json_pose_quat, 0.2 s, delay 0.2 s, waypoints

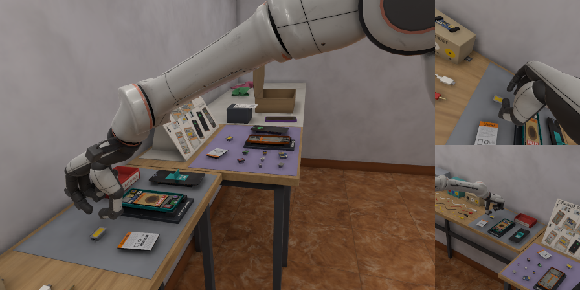R 773 200 51, 5 5 -100, 95 30 6, 11, tips 25 44 155, 25 90 157, 9 62 105, -14 57 93, -30 55 84. Camera 199 419 409, 63 -69 -35, -75 -66 -5
{"arm": {"position": [0.773, 0.200, 0.051], "rotation": [0.005, 0.591, 0.806, 0.032], "gripper": 0.011, "thumb": [0.025, 0.044, 0.155], "index": [0.025, 0.090, 0.157], "middle": [0.009, 0.062, 0.105], "ring": [-0.014, 0.057, 0.093], "little": [-0.030, 0.055, 0.084]}}

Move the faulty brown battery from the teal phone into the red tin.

{"arm": {"position": [0.773, 0.192, 0.071], "rotation": [0.001, 0.646, 0.761, 0.053], "gripper": 0.010, "thumb": [0.025, 0.043, 0.155], "index": [0.025, 0.089, 0.157], "middle": [0.009, 0.062, 0.106], "little": [-0.029, 0.055, 0.085]}}
